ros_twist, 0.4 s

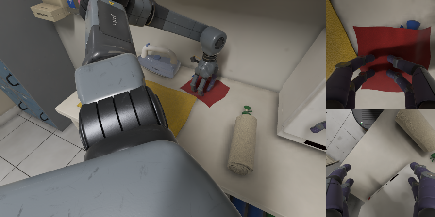R 607 104 198, 0 0 -100, 0 100 0, 151, tips 22 -87 176, 22 87 176, -22 87 176, -22 -87 176. L 472 619 18, 1 0 -100, 90 43 1, 31, tips 22 25 176, 22 -25 175, -22 -24 175, -22 25 176. Head 71 49. Camera 74 72 603, 21 62 -75, 95 -32 0

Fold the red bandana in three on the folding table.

right_twist: {linear: {x: 0.000, y: 0.000, z: 0.000}, angular: {x: 0.00, y: 0.00, z: 0.00}}
right_gripper: {position: 0.151}
right_thumb: {thumb_x: 0.000, thumb_y: 0.000, thumb_z: 0.000}
right_index: {index_x: 0.000, index_y: 0.000, index_z: 0.000}
right_middle: {middle_x: 0.000, middle_y: 0.000, middle_z: 0.000}
right_ring: {ring_x: 0.000, ring_y: 0.000, ring_z: 0.000}
left_twist: {linear: {x: 0.025, y: -0.018, z: 0.000}, angular: {x: 0.01, y: 0.01, z: 0.11}}
left_gripper: {position: 0.032}
left_thumb: {thumb_x: 0.000, thumb_y: 0.000, thumb_z: 0.000}
left_index: {index_x: 0.000, index_y: 0.000, index_z: 0.000}
left_middle: {middle_x: 0.000, middle_y: -0.003, middle_z: 0.001}
left_ring: {ring_x: 0.000, ring_y: 0.000, ring_z: 0.000}
head: {pan: 0.00, tilt: 0.00}
